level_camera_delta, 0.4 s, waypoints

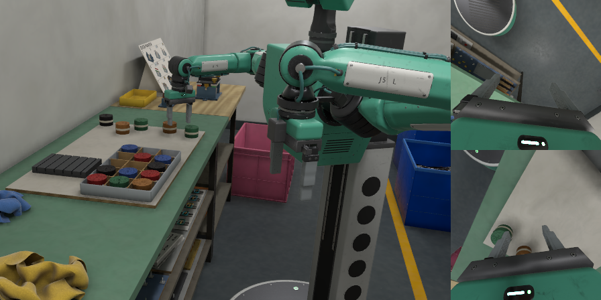R -151 502 1712, -1 100 0, -80 -1 -59, 70. L 132 325 769, 0 100 0, 32 0 -95, 110. Base. Camera 594, 2 34 94, 100 -5 0

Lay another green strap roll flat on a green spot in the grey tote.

R544509564500500500500 L500500500 B500500500
